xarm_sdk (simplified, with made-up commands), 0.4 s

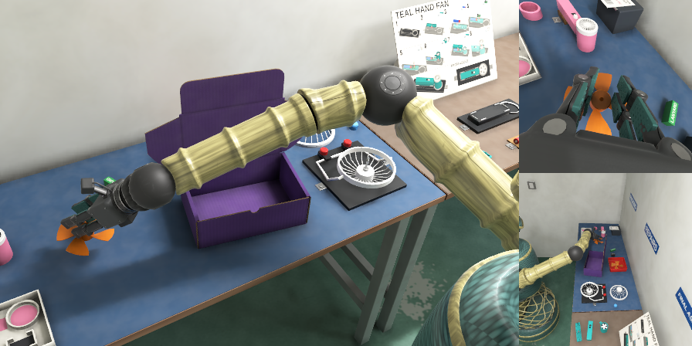R 738 504 100, 53 57 -63, 74 -68 1, 32. Camera -84 554 905, 65 -38 -66, -48 -88 4
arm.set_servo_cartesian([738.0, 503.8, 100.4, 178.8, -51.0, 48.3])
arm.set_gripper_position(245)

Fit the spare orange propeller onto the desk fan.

arm.set_servo_cartesian([683.8, 416.6, 154.4, 179.0, -50.8, 47.7])
arm.set_gripper_position(171)
